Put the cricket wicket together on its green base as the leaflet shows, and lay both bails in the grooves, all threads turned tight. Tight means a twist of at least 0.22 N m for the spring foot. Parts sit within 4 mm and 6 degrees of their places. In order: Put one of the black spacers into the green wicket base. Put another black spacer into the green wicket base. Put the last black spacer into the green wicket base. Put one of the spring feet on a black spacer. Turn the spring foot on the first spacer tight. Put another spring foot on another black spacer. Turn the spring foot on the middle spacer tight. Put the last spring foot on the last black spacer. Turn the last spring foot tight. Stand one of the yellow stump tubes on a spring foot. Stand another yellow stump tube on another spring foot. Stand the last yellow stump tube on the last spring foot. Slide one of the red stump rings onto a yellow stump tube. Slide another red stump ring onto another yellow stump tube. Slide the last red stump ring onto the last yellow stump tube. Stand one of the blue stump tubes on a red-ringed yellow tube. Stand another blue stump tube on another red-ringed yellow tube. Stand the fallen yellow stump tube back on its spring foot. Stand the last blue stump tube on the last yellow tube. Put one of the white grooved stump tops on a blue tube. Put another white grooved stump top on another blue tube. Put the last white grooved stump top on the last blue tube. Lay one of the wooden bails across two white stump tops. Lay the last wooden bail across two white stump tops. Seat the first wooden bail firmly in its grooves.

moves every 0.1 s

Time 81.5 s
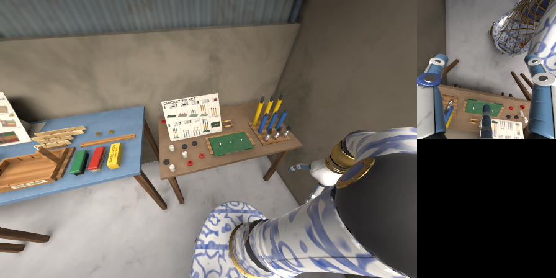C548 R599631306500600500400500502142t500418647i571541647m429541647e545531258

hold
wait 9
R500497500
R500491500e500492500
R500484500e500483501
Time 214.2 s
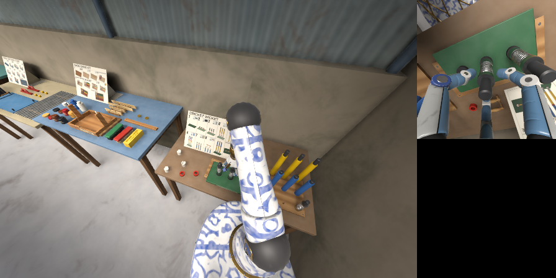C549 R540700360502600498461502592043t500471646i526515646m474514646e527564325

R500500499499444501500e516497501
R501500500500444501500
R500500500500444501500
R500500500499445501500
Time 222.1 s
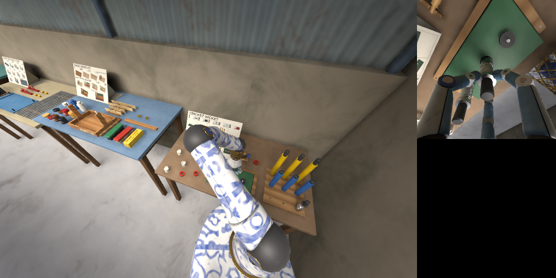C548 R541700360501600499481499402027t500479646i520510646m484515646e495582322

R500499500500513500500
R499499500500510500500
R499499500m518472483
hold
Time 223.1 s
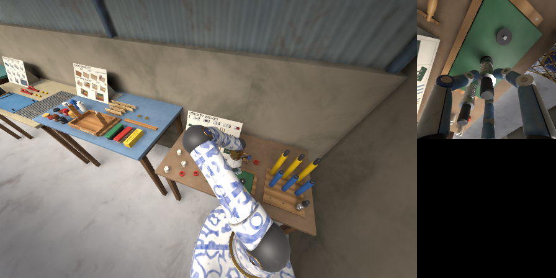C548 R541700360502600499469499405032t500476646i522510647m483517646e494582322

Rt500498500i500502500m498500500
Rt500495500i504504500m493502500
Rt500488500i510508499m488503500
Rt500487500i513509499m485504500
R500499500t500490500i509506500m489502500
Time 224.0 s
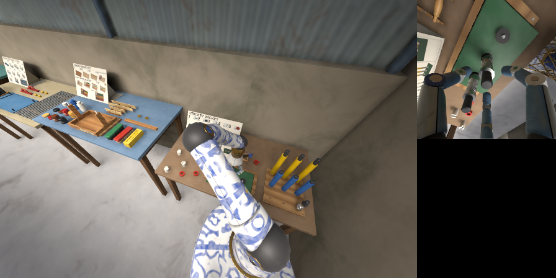C548 R541692360500600500469500405063t500461646i534519646m466520646e495576319

R507460496500491500500
R516463492500482500500
R528468486500474500500
R537473481500469499500
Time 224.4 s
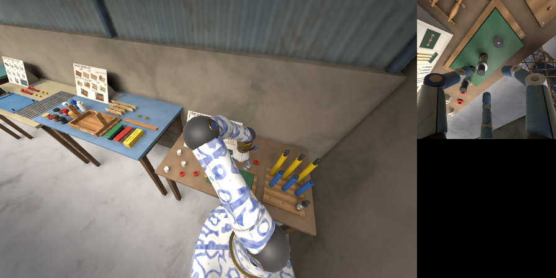C548 R548677357500600501492501400063t500461646i534519646m466520646e500565313

R543478478499466499500
R546482477499464499500
R547485477500463500500
R546488476500462500500
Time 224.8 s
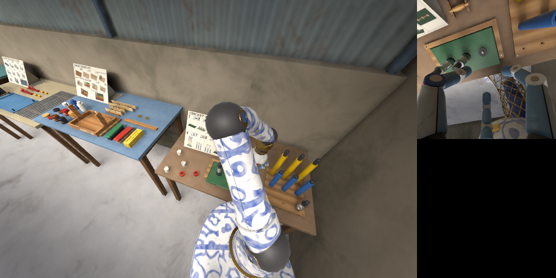C548 R566668347500600500543501410063t500461646i534519646m466520646e516554311

R545491476500462499500
R545493477500462499500e536489497
R545495477500462499500
R545496477500462499500
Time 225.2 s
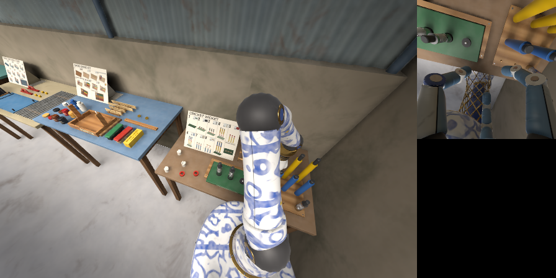C548 R585665337499600500584501446063t500461646i534519646m466520646e532548309

R545499477500462499500
R545501477500462499500
R545503477500462499500
R545504477500462499500
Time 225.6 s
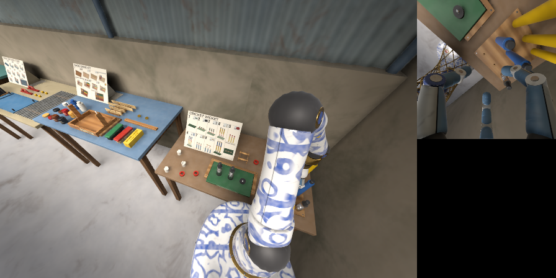C548 R604666328499600500600501499063t500461646i534519646m466520646e549546307

R545508477500462499500
R545512477500462499500
R545518476500463499500
R543523478500464499500
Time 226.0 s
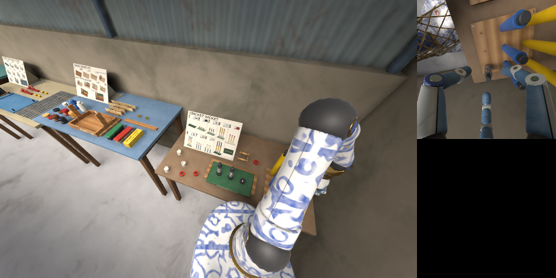C548 R623671318500600500586501552063t500461646i534519646m466520646e567550306

R537530481500466499500
R529536485501469499500
R518534490501476499500
R509528495500482499500
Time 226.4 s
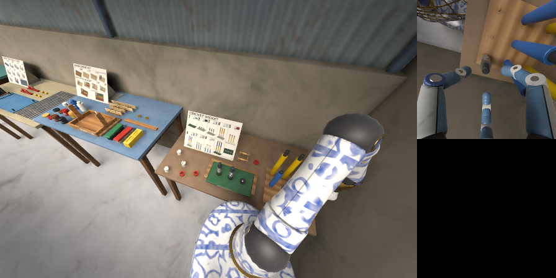C548 R635685311499600500555500584063t500461646i534519646m466520646e585559304

R503516499500490499500
hold
hold
R499500500
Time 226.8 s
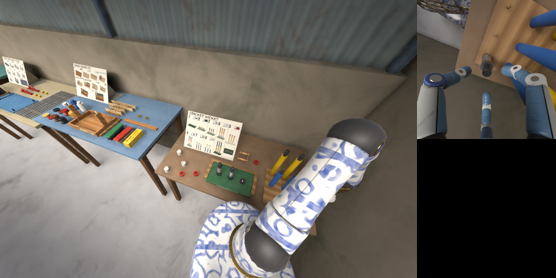C548 R636689311500600500547500588063t500461646i534519646m466520646e588561304

Rt500501500i499500500m501499500
R500509501t500505500i496498500m504497500
R500521501
R501528501t500505500i496498500m504498500e513519507
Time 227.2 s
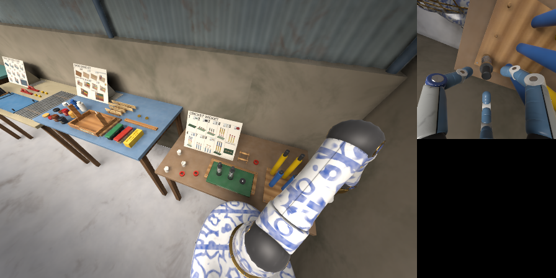C548 R636693311500600500548500588056t500464646i532518646m469518646e590564305

R500529500t500504500i496498500m504498500e514520507
R500525500t500504500i496498500m504498500
R500519500t500504500i496498500m504498500
R500510500t500504500i496498500m504498500
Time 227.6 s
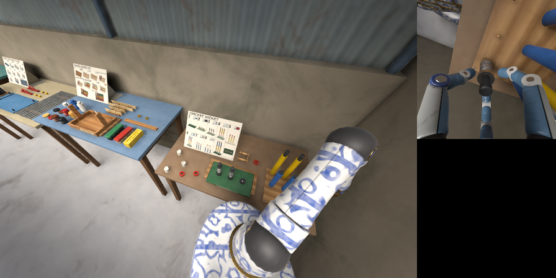C548 R636704311500600500547500588047t500469646i527516646m473516646e595571308

R500503500t500504500i496498500m504498500
Rt500504500i496498500m503498500
Rt500504500i496498500m503498500
R500500500t500504500i496498500m503498500
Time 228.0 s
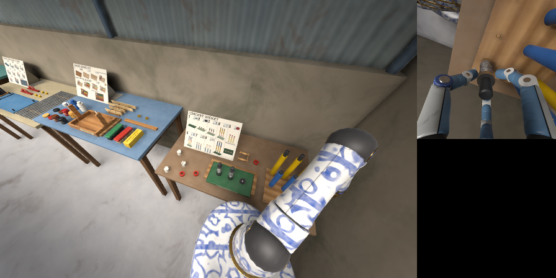C548 R636705311500600500548500588037t500474646i523513646m477514646e595572307

Rt500504500i496498500m503498500
Rt500499500i496498500m503498500
Ri496498500m503498500
Ri501500500m504498500
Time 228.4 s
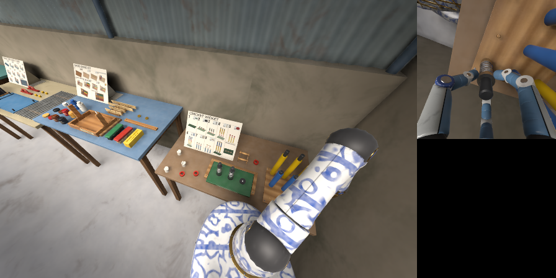C548 R637705311500600500548500588032t500474647i520512647m480512647e595572307

Rt500503499i497498498m503498499
Rt500512496i486492493m513493494
Rt500518493i479488489m519489489
Rt500516493m519489489
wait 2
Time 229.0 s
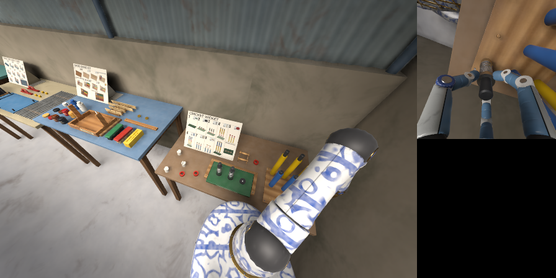C548 R636705311500600500548500588028t500477646i518511646m481511646e595572307

R500489500
R498479500500499500500
R492475500500495500500
R484476501500489500500t500516493i480488489m520489489
